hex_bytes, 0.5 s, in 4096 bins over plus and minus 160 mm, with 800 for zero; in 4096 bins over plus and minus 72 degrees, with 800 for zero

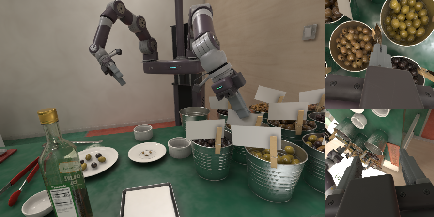R -222 106 920, 60 68 -42, -7 57 82, 72. L 228 183 503, 46 87 -16, -59 17 -79, 0. Camera 376, -2 29 96, 100 7 0

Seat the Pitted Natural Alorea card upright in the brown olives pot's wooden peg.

8008008008008008003A980D7FC7EF800800800FFF
